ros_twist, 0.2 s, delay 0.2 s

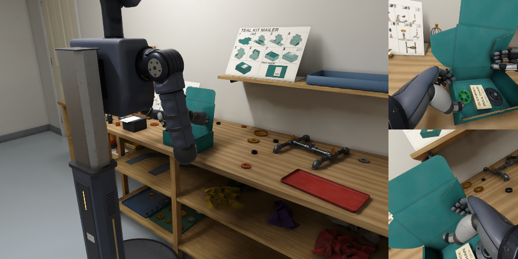R 534 -34 934, 62 62 -47, 71 -71 0, 62, tips 15 8 125, 21 84 125, 4 85 125, -13 86 121, -27 88 109. L 485 116 874, 3 -68 -73, -100 -6 2, 57, tips 18 -12 125, 23 -85 126, 4 -84 125, -13 -86 122, -27 -88 109. Base. Camera -676 -865 1381, 77 54 -33, 57 -82 -1

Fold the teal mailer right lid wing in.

right_twist: {linear: {x: -0.039, y: -0.010, z: -0.001}, angular: {x: 0.00, y: 0.00, z: 0.00}}
right_gripper: {position: 0.064}
right_thumb: {thumb_x: 0.000, thumb_y: 0.000, thumb_z: 0.000}
right_index: {index_x: 0.000, index_y: 0.000, index_z: 0.000}
right_middle: {middle_x: 0.000, middle_y: 0.000, middle_z: 0.000}
right_ring: {ring_x: 0.000, ring_y: 0.000, ring_z: 0.000}
right_little: {little_x: 0.000, little_y: 0.000, little_z: 0.000}
left_twist: {linear: {x: 0.000, y: 0.000, z: 0.000}, angular: {x: 0.00, y: 0.00, z: 0.00}}
left_gripper: {position: 0.060}
left_thumb: {thumb_x: 0.000, thumb_y: 0.007, thumb_z: 0.000}
left_index: {index_x: 0.001, index_y: -0.006, index_z: 0.000}
left_middle: {middle_x: 0.000, middle_y: 0.000, middle_z: 0.000}
left_ring: {ring_x: 0.000, ring_y: 0.000, ring_z: 0.000}
left_little: {little_x: 0.000, little_y: 0.000, little_z: 0.000}
cmd_vel: {linear: {x: 0.000, y: 0.000}, angular: {z: 0.00}}
